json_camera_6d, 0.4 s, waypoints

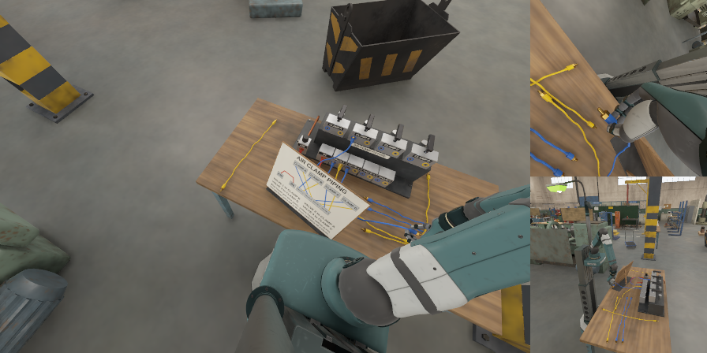R 550 205 742, -4 0 100, -42 91 -2, 8, tips 15 34 124, 21 59 125, 4 56 125. Base. Head 23 63. Camera 1812, 0 -45 -89
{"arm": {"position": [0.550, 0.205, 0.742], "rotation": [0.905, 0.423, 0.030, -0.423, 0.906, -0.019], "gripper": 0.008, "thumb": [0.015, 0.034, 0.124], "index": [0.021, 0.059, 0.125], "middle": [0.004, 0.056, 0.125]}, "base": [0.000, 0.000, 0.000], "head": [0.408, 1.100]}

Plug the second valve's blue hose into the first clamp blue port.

{"arm": {"position": [0.549, 0.203, 0.743], "rotation": [0.905, 0.424, 0.030, -0.423, 0.906, -0.020], "gripper": 0.000, "thumb": [0.017, 0.056, 0.115], "index": [0.020, 0.044, 0.120], "middle": [0.005, 0.047, 0.121]}, "base": [0.066, 0.007, 0.215], "head": [0.408, 1.100]}
